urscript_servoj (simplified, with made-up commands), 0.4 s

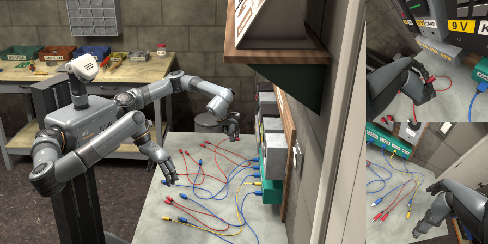R joints 79 58 -48 113 -113 95 -114, 503 -50 201, 0 0 -100, 100 0 0, 96, tips 17 -13 122, 29 106 123, 6 107 125, -18 107 121. L joints 73 88 -64 93 -112 101 -58, 554 425 132, 20 -5 -98, 17 -98 9, 0, tips 26 -33 107, 25 -56 109, 6 -44 64, -13 -41 57. Torso joints 566. Base. Camera 1256 -959 1002, -52 73 -45, 82 57 -3
right: servoj([1.3855, 1.0175, -0.8411, 1.9641, -1.9744, 1.6624, -1.9983])
right: rq_move(0)
right: set_thumb([0.017, -0.013, 0.122])
right: set_index([0.029, 0.106, 0.123])
right: set_middle([0.006, 0.107, 0.125])
right: set_ring([-0.018, 0.107, 0.121])
left: servoj([1.2655, 1.5382, -1.1247, 1.6203, -1.9507, 1.7667, -1.0123])
left: rq_move(255)
left: set_thumb([0.026, -0.033, 0.107])
left: set_index([0.025, -0.056, 0.109])
left: set_middle([0.006, -0.044, 0.064])
left: set_ring([-0.013, -0.041, 0.057])
set_torso([0.566])
set_base([0.000, 0.000, 0.0000])

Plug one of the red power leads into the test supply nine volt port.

right: servoj([1.3851, 1.0193, -0.8401, 1.9663, -1.9737, 1.6626, -1.9977])
left: servoj([1.2172, 1.4161, -1.2041, 1.4099, -2.1112, 1.7046, -1.0988])
left: set_thumb([0.027, -0.051, 0.098])
left: set_index([0.024, -0.039, 0.097])
left: set_ring([-0.013, -0.042, 0.058])
set_base([0.000, 0.000, -0.0002])
